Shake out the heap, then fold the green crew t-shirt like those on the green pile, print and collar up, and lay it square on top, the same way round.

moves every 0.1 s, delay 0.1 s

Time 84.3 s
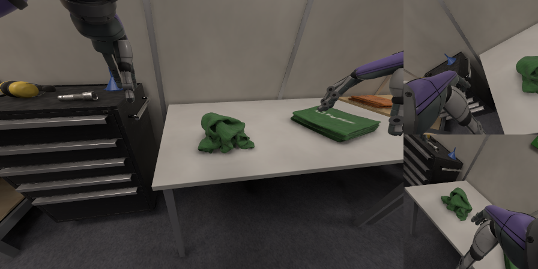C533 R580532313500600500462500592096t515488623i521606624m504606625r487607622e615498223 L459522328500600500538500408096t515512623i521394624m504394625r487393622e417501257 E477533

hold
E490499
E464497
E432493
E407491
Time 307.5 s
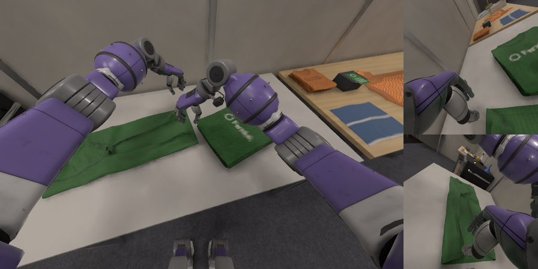C554 R488600337500600500401500512032t515523624i521570625m504571625r487571622e562574288 L471600387500600500427500432032t515477625i521430625m504430625r487429622e438548301 E500554

R500504500 L500505499e499507500
R501513499499500500500e499514501 L501514499499500500500e499520501
R501522499e499526502 L501524499e497534502
R500527499499500500500e500531502 L500528500499500500500e495540502
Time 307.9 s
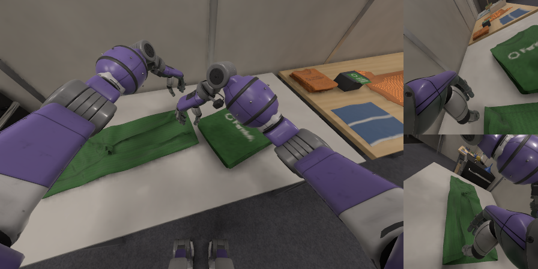C554 R488602335500600498401500512032t515523624i521570625m504571625r487571622e562576286 L471603384500600498426499432032t515477625i521430625m504430625r487429622e438552299 E500554

R499526500e500530503 L499527501e495539501
R500522500e501528504 L500521501e495536501
R500519501e501527504 L500519501e496534501
R501519501e501526504 L500518500e497533501
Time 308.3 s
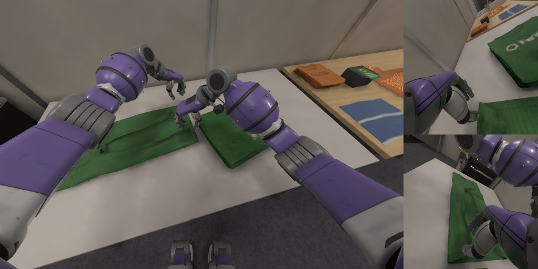C554 R488602330500600498401500512032t515523624i521570625m504571625r487571622e562577283 L471602380500600498426499432032t515477625i521430625m504430625r487429622e436557295 E500554

R500518501501500500500e500524503 L500517500501500500500e498531501
R500518501e501523503 L500517501e499529501
R500513501e500521504 L499512501e500526502
Re500514504 L500504501501500500500e501519502
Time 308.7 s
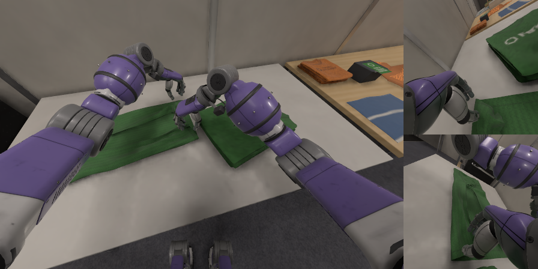C554 R488600328500600499401500512032t515523624i521570625m504571625r487571622e562576282 L471600378500600499427499432032t515477625i521430625m504430625r487429622e435559293 E500554

R499500500501500500500 Le502508501
hold
hold
L500502500
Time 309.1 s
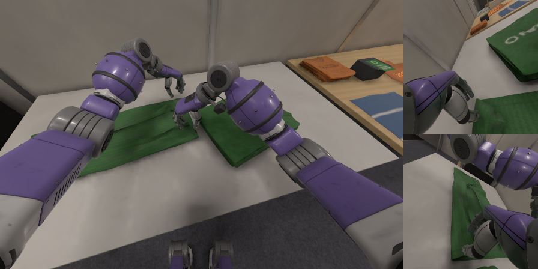C554 R488597328500600500401500512032t515523624i521570625m504571625r487571622e562577282 L471598377500600500427500432032t515477625i521430625m504430625r487429622e436561292 E500554

hold
R501504500 L501504500
R502509501 L501509500
R503515501 L502514501
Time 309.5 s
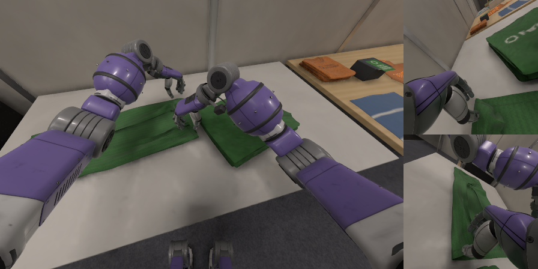C554 R488599328500600500401500512032t515523624i521570625m504571625r487571622e562577282 L471599377500600500427500432032t515477625i521430625m504430625r487429622e436561292 E500554

R504519501 L503518502
R504520501 L503520502
R504520502 L503521502
R503517501 L502518501
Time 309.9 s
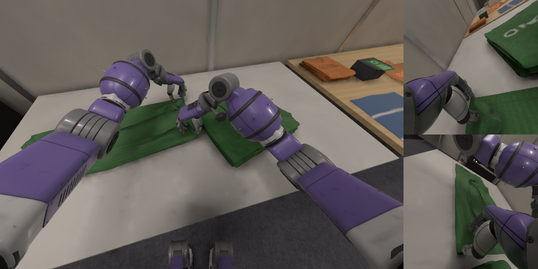C554 R490607328500600500401500512032t515523624i521570625m504571625r487571622e563580279 L472606378500600499427500432032t515477625i521430625m504430625r487429622e438562292 E500554

R502513501 L502513501
R502508500 L501508500
hold
R501504501499500500500
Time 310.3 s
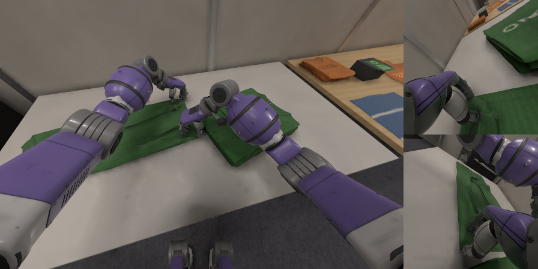C554 R490610329500600500401500512032t515523624i521570625m504571625r487571622e564581278 L473610379500600500427500432033t514477624i521430625m504430625r487429622e440563293 E500554

Ri500500501
Rm500500501 L500504500500500500500t501499500
Rt500502500r500498500 Lt501498500m500501500r500501500
Rt500505500i500495500m500496500r500495500 Lt501494500i500504500m500505500r500505500
Ri500494500m500495500r500495500
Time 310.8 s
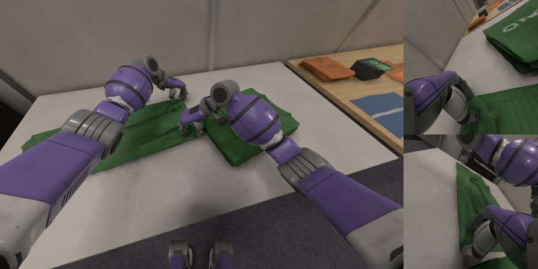C554 R490610329499600500401499512030t515524624i521570626m504570625r487570622e564582278 L473610379500600500427500432032t514477624i521430625m504430625r487430622e440563293 E500554

Rt500505500i500494500r500494500 Li500504500m500505500r500505500
Rt500504500i500494500m500496500r500494500 Lt500494500i500504500m500505500r500505500
Rt500504500i500493499m500496500r500494500 Lt500494500i500504500m500505500r500505500
Rt500504500i500493499m500496500r500494500 Lt500494500i500505500m500505500r500505500
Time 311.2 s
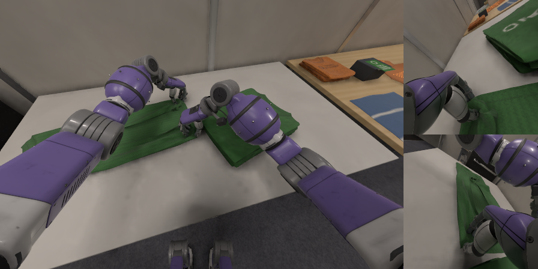C554 R490610329499600500401499512021t515529624i521565626m504565625r487563622e564582278 L473610379500600500427500432023t515474625i521434625m504436625r487436622e440563293 E500554

Rt500505500i500493500m500496501r500494500 Lt501493499i500505500m500505500r500505500
Rt500505500m500496501r500494500 Lt501493499i500505500m500505500r500505500
R502504500t500506499i500500499m500495500r500494500 Lt501493500i500505500m500505500r500505500
Rt500506500i500501499m500494500r500494500 Lt501494500i500505500m500505500r500505500
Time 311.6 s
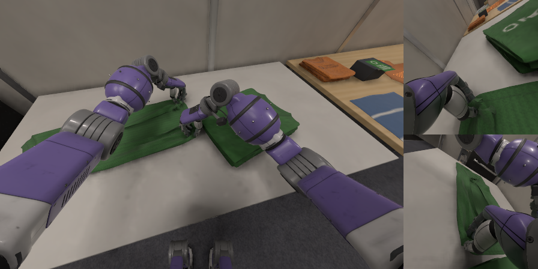C554 R490610329499600500401499512011t515533625i521559626m504560626r487555622e564581278 L473610379500600500427500432012t514468625i521440625m504442626r487442622e440563293 E500554

Rt501506500m500494500r501494500 Lt501499500i500506500m500506500r500505500
Rt501505500m500495500r501495499 Li500506500m500506500r500506500
Rt501507499m500500499 Li500507499m500506499r500506500
Rt501508499 Li500507498m500505499
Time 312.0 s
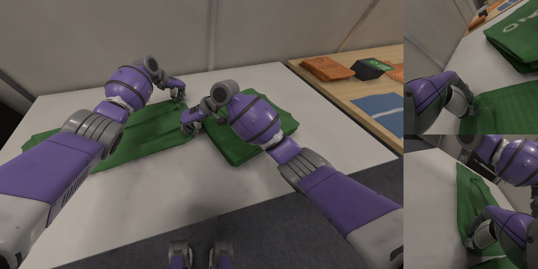C554 R490610329499600500401499512004t514538625i521559625m504555626r488548622e564581278 L473610379500600500427500432005t514467625i521446626m504448626r487448622e440563293 E500554

Lt501488497i500506498m500503498
Rt500506499 Lt503475491i499511495m500506496
Rt501509497i500496499m500498500r500506500 Lt505464484i498518491m501510494
Rt503521490i499488496m500494498 Lt505464483m501511494
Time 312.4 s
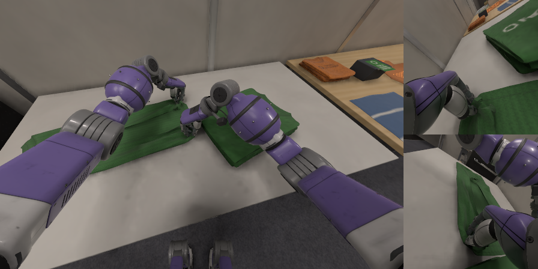C554 R490610329499600500401499512001t514542625i521560625m504557625r488547621e564581278 L473610379500600500427500432001t514466625i522450625m504450626r487452622e440563293 E500554

Rt505532483i499482493m501490496 Li498519491
Rt504530483i499484493m501490495
Rt504523486
Li499520490
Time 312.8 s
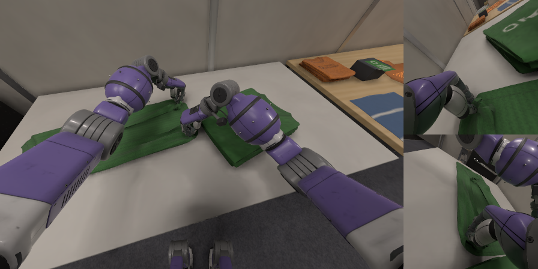C554 R490610329499600500401499512000t514554620i522556624m504554624r488553621e564582278 L473610379500600500427500432000t514465624i520450625m505450626r487453622e440563292 E500554

Rt505521488 Lm500512494
hold
Lt506464483
Li499521490
hold
R499499499 L497499500
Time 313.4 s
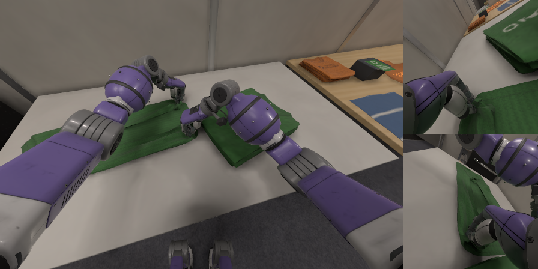C554 R490610329499600500401499512000t514554620i522556624m504554624r488553621e564581278 L473610379500600500427500432000t513465624i520450625m502451626r487453622e440563293 E500554

R497492498 L495493499t506463483m503512494
R494484497500499500500 L492485498500501500500
R491476495 L490477497
R489474494500498500500 L488473497500502500500
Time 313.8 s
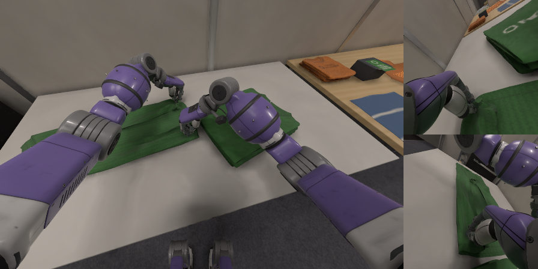C554 R489606328500600500401500511000t514554620i522557624m504554624r488553621e563580279 L471606378500600500426500433000t514464625i520450626m507450627r487453622e437562292 E500554

R488474493500497500500 L486474496500504500500i498521490
R486476492500496500500 L484476495500504500500
R486477492500496500500 L483477495500504500500
R488481493499497500500 L486480496500503500500
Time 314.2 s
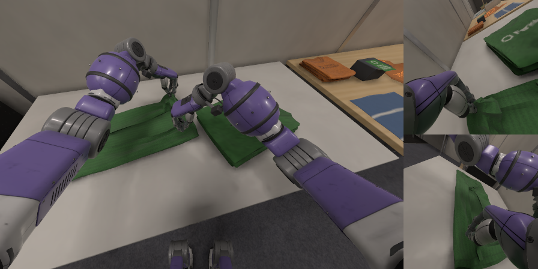C554 R484596325499600500400499508000t514554620i522557624m504554624r488553621e560577283 L465596376500600500423500436000t515465625i522450626m507450627r487453622e433560292 E500554

R491486495500498500500t504516491i498487495m500495498 L489486496500502500500
R494493497500498500500t502508495i499493497m500497499 L494493497
Rt501499499i499497499m500500501 L497498499499501500500
R500500500t500492502i500502501m500502502
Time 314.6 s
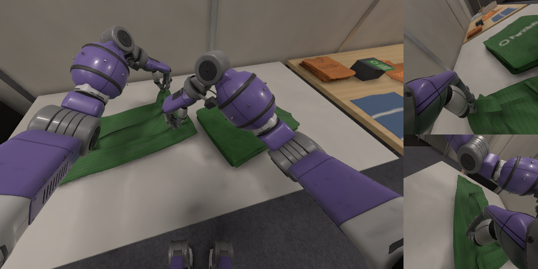C554 R480590323500600500400500504000t514554620i522557625m504554624r488553621e557574285 L461590375500600501421500438000t515465625i522450625m507450627r487453622e429559292 E500554

Rm500502501
hold
hold
Rt500506497i500495498m500498499 L501500501
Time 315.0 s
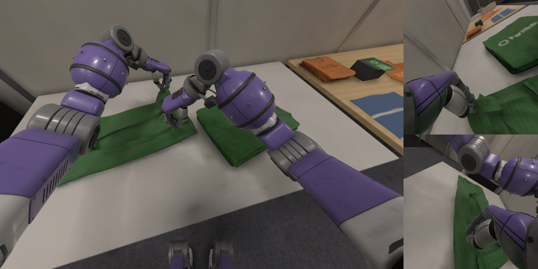C554 R480590323500600500400500503000t515547622i522559626m504555625r488553621e556574285 L460590375500600500421500439000t515465625i522450625m507450627r487453622e429558292 E500554

Rt502519491i499488495m500494497
Rt499494502i500498501m500497501r500498500
Ri500499501m500496501
Rt500492503i499497501
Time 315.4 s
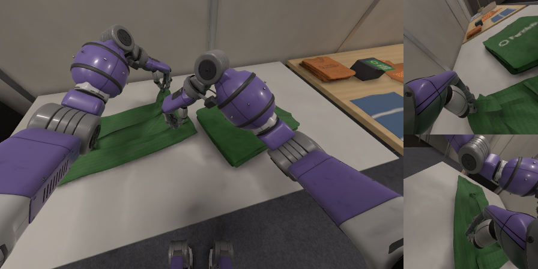C554 R480590323500600500400500504000t514547622i522557626m503554626r488552621e557574285 L461590375500600500421500439000t515465625i522450625m507450627r487453622e430558292 E500554

Rt500497500i499496499m500498499
R501501501t500502498r500501500
R502503503t500494500i500505500m500508500r499509501
R504506506t499481501i501517501m500520502r499515501
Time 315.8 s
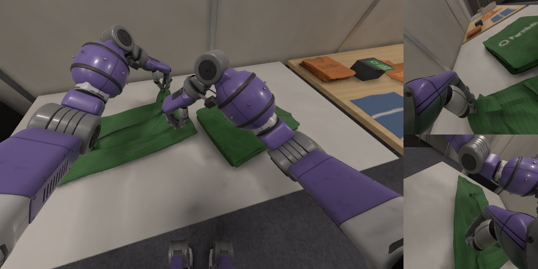C554 R480590323500600500400500503000t514543622i521554625m503551625r488552621e557574285 L461590375500600500421500439000t515465625i522450625m507450627r487453622e430558292 E500554

R506508508500499500500t500474501i500521500m501521500r500523500
R506510509t500480501i500517500m501513499
R506511509500499500500m500509499
R506512509500499500500r500504500
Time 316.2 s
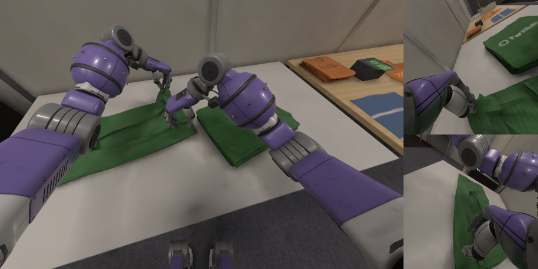C554 R483594326500600500400500502041t514518624i522575626m504572625r488575622e558575285 L461590375500600500421500439000t515465625i522450625m507450627r487453622e429558292 E500554

R505512508500499500500t501499500i499501499m500504500
R504511507500499500500
R504512506500499500500
R504513505500499500500
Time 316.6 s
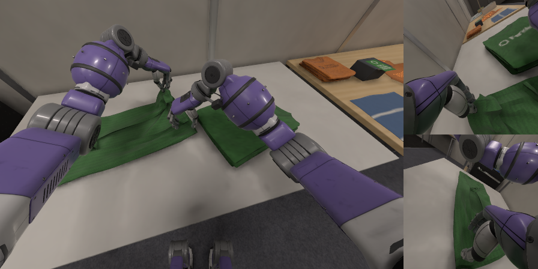C554 R484598329499600499400500501046t514516624i521577625m504577625r488577622e558575285 L461590375500600500421500439000t515465625i522450625m507450627r487453622e429558292 E500554

R503513504
R502513504500499500500
R501514503
R501515502
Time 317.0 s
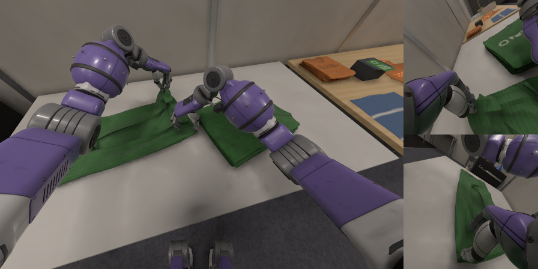C554 R486604332499600499400499499046t515516624i521577625m504578625r487577622e558576284 L461590375500600500421500439000t515465625i522450625m507450627r487453622e430558292 E500554

R501515502
R501514502501499500500
R500511501
R500508500
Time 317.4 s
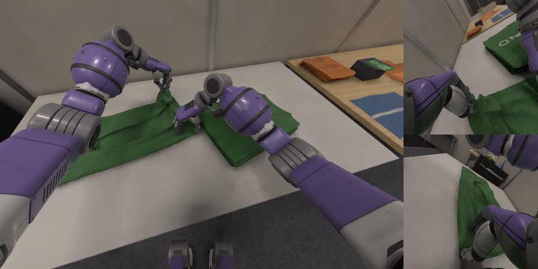C554 R486610332499600499400499499046t515516624i521577625m504577625r487577622e558578282 L461590375500600500421500439000t515465625i522450625m507450627r487453622e429558292 E500554

Ri500501501
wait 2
Rt500502500i500500501m500500501r500499500
Rt500505500i500495500m500496500r500495500
hold
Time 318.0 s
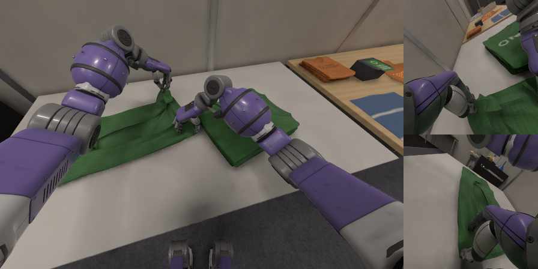C554 R486610333498600500400498498043t515517624i521575626m504576625r488576622e558578282 L461590375500600500421500439000t515465625i522450625m507450627r487453622e429558292 E500554

Rt500505500i500494500m500496500r500495500
Rt500504500m500496500r500495500
Rt500504500i500495500m500496501r500495500
R503507500t500504500i500494499m500496500r500495500
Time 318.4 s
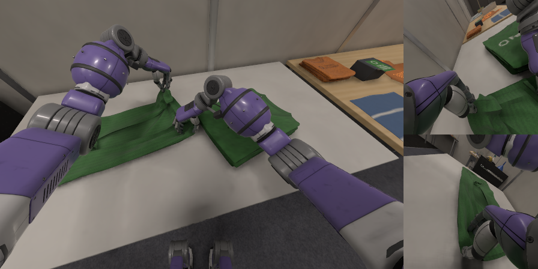C554 R486610333498600500400498498035t515522624i521572626m504571625r488569622e558578282 L461590375500600500421500439000t515465625i522450625m507450627r487453622e430558292 E500554

Rt500504500i500494500m500496500r500495500
Rt500504500i500495500m500495500r500495500
Rt500504500i500501500r500495500
Rt500505500i500501500m500496500r500495500
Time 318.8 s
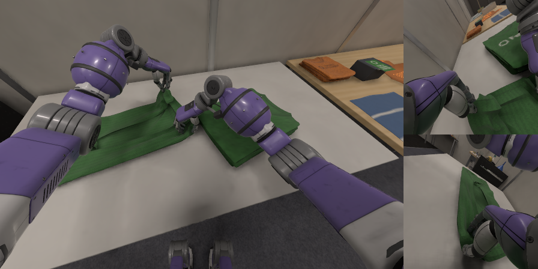C554 R486610333498600500400498498027t515525624i521569626m504566625r488563622e558578282 L461590375500600500421500439000t515465625i522450625m507450627r487453622e430558292 E500554

Rt500505500m500496500r500495500
Rt500505500m500496500r500494500
Rt500505500m500495500r500494500
Rt500505500r500494500
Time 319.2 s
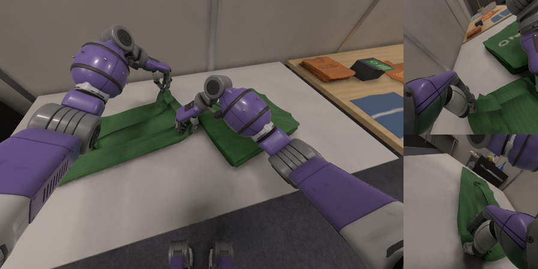C554 R486610333498600500400498498022t514530625i521569625m504564625r487557622e558578282 L461590375500600500421500439000t515465625i522450625m507450627r487453622e430558292 E500554

Rt501505500m499500500r500494500
Rt501506500m500501500r500494499
Rt501506500r500494499
Rt500506499
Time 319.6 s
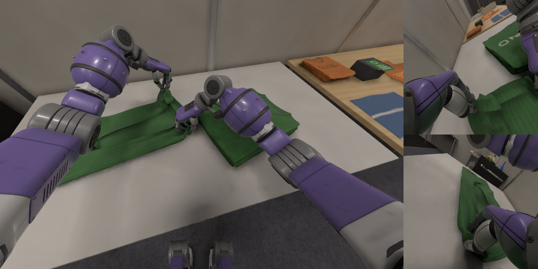C554 R486610333498600500400498498016t515535625i521569625m504564625r487549622e558578282 L461590375500600500421500439000t515465625i522450625m507450627r487453622e429558292 E500554

Rt500507499
hold
Rt500505500
Rt500506500
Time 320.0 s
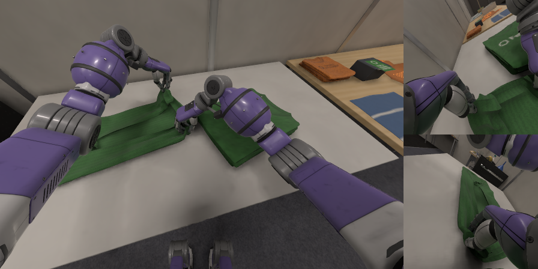C554 R486610333498600500400498498012t515539625i521569625m504564625r487548622e558578282 L461590375500600500421500439000t515465625i522450625m507450627r487453622e430558292 E500554

Rt500507499
hold
Rt502510496i500495499m500498499r500514500
Rt503521490i500488497m500494498
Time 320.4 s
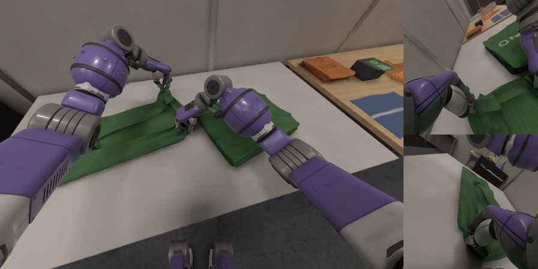C554 R486610333498600500400498498008t514544625i521569625m504564625r487550622e558578282 L461590375500600500421500439000t515465625i522450625m507450627r487453622e430558292 E500554

Rt505531483i499481494m500491496
Rt504528484m500491497
hold
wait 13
R500500497499500498500 L500499500
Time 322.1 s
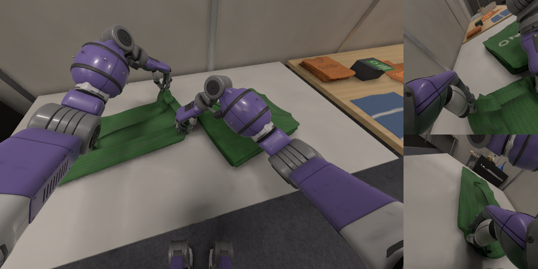C554 R486610333498600500400498498001t515549622i520567624m504564624r487561622e558578282 L461590375500600500421500439000t515465625i522450625m507450627r487453622e430558292 E500554

R498492494 L499498499
R494482491 L497496498500501500500
R492474489500499500500 L496495497
R489470489500498500500 L495493497500502500500
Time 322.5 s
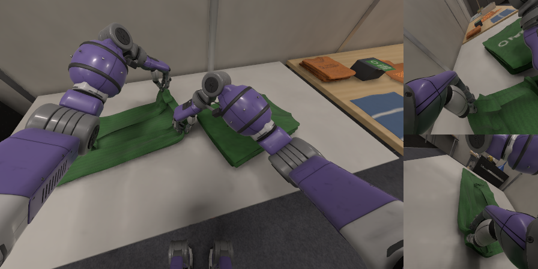C554 R484605330500600500400500498001t515549622i520566624m504564625r487562622e558577283 L460588374500600500420499440000t515465625i522450625m507450627r487453622e429558292 E500554

R488471490 L494492497500502500500
R487473490 L492490496500502500500
R485473489500499500500 L491488495500502500500
R483473489e491487510 L490487495500502500500
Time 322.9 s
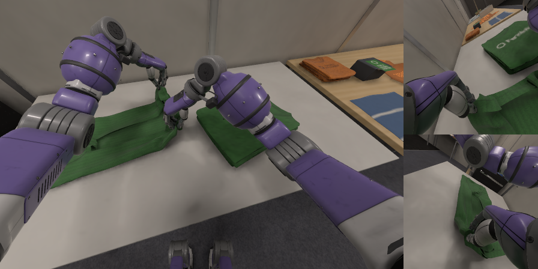C554 R478592325500600500400500496001t515549622i520566624m504564625r487562622e554573286 L456584372500600500418500442000t515465625i522450625m507450627r487453622e426556291 E500554

R483474490499499500500e495482513 L489486495500503500500
R483475491499499500500e493482512 L487485494500503500500
R482475490 L486484493500503500500
R481476489500499500500 L485483492500503500500
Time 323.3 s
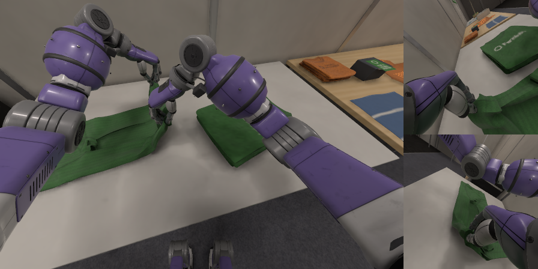C554 R472582321500600499400500495001t515549622i520566624m504564625r487562622e552567290 L452578370500600500416500445000t515465625i522450625m507450627r487453622e423555291 E500554

R481477489500498500500 L482481492499503500500
R479477490500498500500e484483508 L480479492499503500500
R480479491e489478510 L480480492500503500500
R483483493500499500500e491481508 L483482492
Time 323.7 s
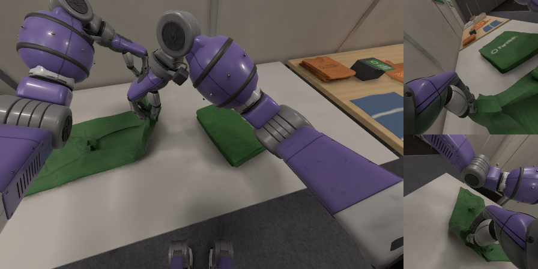C554 R462571316500600500400500493001t515549622i520566624m504564625r487562622e544559295 L443569366500600500414500449000t515465625i522450625m507450627r487453622e418550290 E500554

R489489495 L488488494500501500500
R494494497 L494494498
L498498500
L500500500
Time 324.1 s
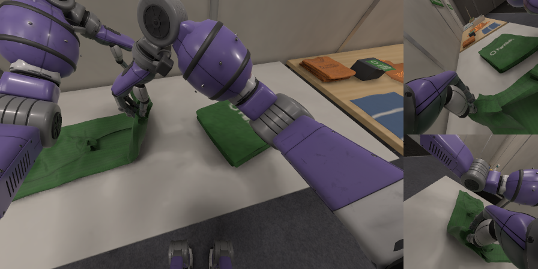C554 R459567314500600500400500492001t515549622i520566624m504564625r487562622e542556296 L440565365500600500413500450000t515465625i522450625m507450627r487453622e416549290 E500554

hold
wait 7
B498503500
B497508500
B495513500
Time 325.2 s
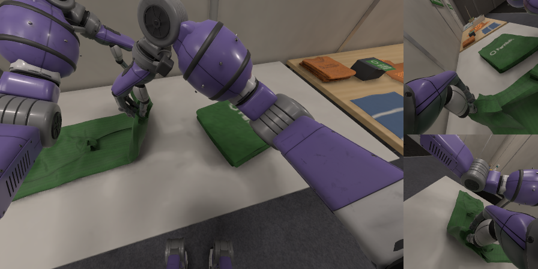C554 R459567314500600499400500492001t515549622i520566624m504564625r487562622e541556295 L440565365500600500413500450000t515465625i522450625m507450627r487453622e416548289 E500554

B493517500
B492520499
B491523499
B489527500
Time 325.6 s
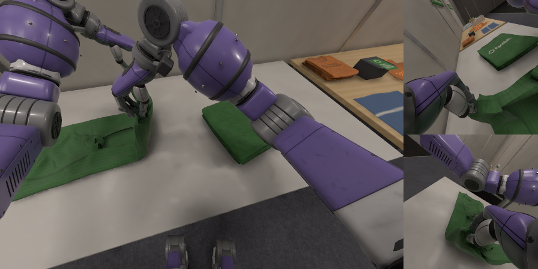C554 R459567315500600500400500492001t515549622i520566624m504564625r487562622e540556295 L440565365500600500413500450000t515465625i522450625m507450627r487453622e415548289 E500554

B488530500
B487532500
B486535499
B485536500
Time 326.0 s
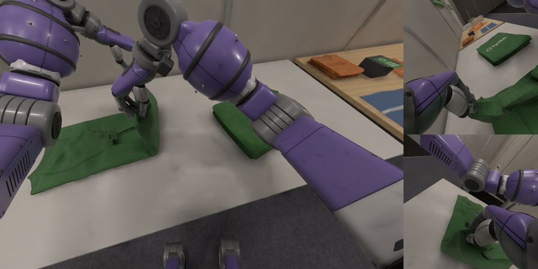C554 R459567315500600500400500492001t515549622i520566624m504564625r487562622e542556296 L440565365500600500413500450000t515465625i522450625m507450627r487453622e416548290 E500554

B484538500
B484538500
B485539499
B485539499
